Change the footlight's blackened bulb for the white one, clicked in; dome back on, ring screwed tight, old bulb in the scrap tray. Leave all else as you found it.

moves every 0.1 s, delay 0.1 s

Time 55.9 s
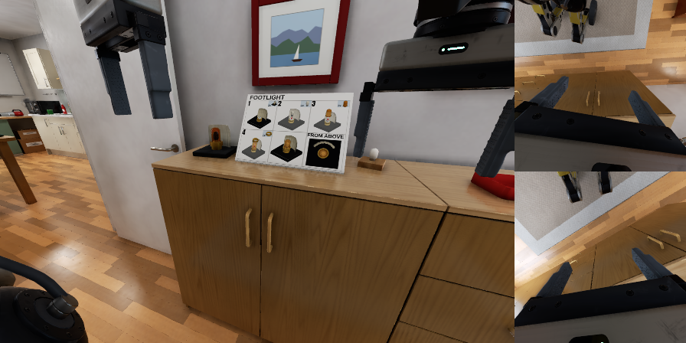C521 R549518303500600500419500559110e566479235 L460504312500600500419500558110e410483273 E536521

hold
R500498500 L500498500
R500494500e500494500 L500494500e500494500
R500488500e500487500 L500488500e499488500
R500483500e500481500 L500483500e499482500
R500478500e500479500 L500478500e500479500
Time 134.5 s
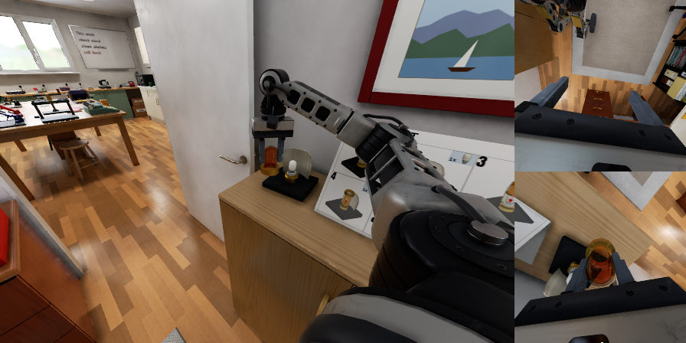C530 R511561375500600500401500485042e566535337 L410500197500600500431500427110e441480142 E454530

R534490534501505500500e502491499
R536498536501505499500e500493500
R535501535501505499500
R529502529501504500500
R521502521501503500500
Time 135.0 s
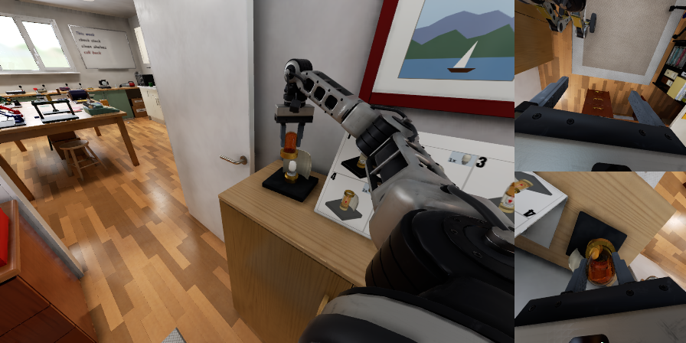C530 R528557393499600500400499494042e565531337 L410501197500600500431500427110e441480142 E454530

R510501512
R503500504
R500500500500500499500
hold
hold
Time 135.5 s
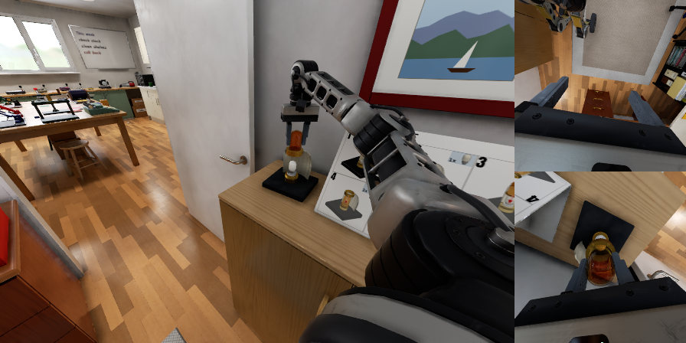C530 R532558397500600500400500496042e564531338 L410501197500600500431500427110e441480142 E454530

R500511501
R500523502
R500531502
R499531501
R500527500
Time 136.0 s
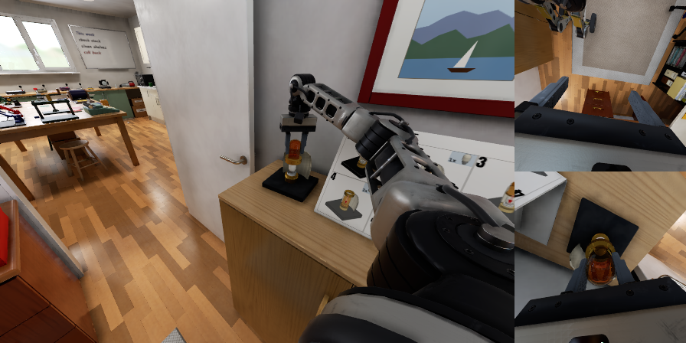C530 R532568397500600500400500496042e565533337 L410501197500600500431500427110e441480142 E454530

R500523500
R500519500
R500515499
R500508499
R500502500
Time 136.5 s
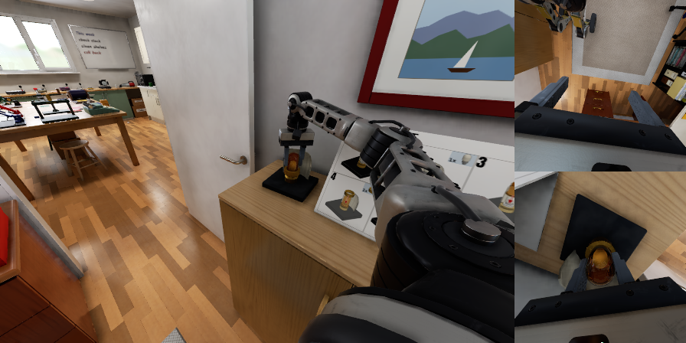C530 R532579397500600500400500496042e568537336 L410501197500600500431500427110e441480142 E454530

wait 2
R500502500
R500506500
R501507499
R501506500
R500504500
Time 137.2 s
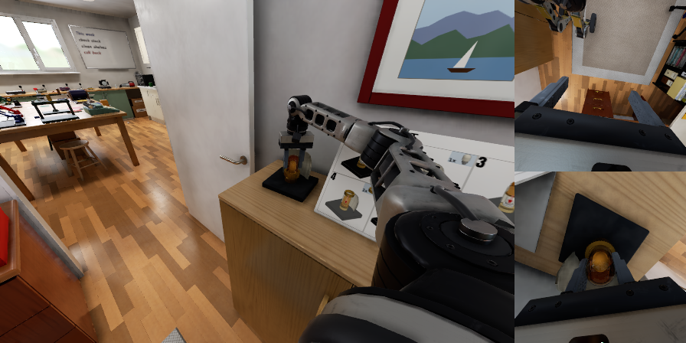C530 R532581397500600500400500496042e569537336 L410501197500600500431500427110e441480142 E454530

hold
hold
hold
R500501500500500500526
hold
hold
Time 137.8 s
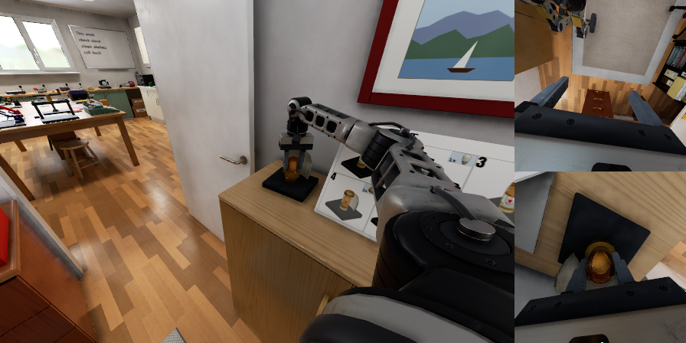C530 R532582397500600500400500496051e569537336 L410501197500600500431500427110e441480142 E454530

hold
R500504499
R500513499
R500515499500492500500
R500508500500477500500
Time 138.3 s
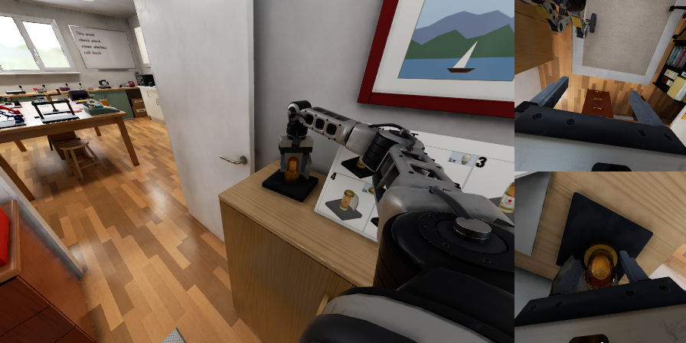C530 R532585397500600500400500495068e569538336 L410501197500600500431500427110e441480142 E454530

R500502500500475500500
R500500500500486500500
hold
hold
R500500500500501500477
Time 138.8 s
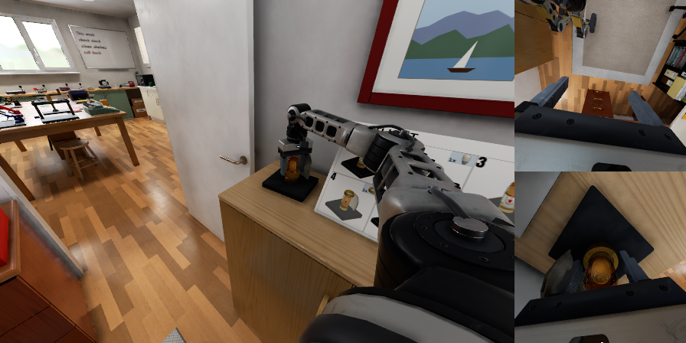C530 R532587397500600500405500469068e570538336 L410501197500600500431500427110e441480142 E454530

hold
hold
R500500500500500500500
R500500500500512500500
R500500500500534500500
R500500500500549500500
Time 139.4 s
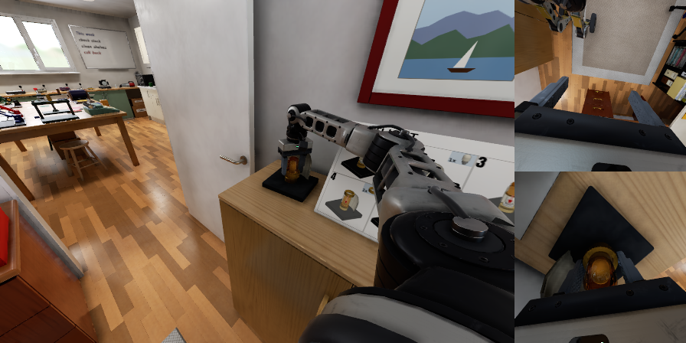C530 R532587397500600500403500475059e570539336 L410501197500600500431500427110e441480142 E454530

R500500500500554501500
R501500500500555501500
R501500500500555501500
R501500500500555501500
R501500500500556501500
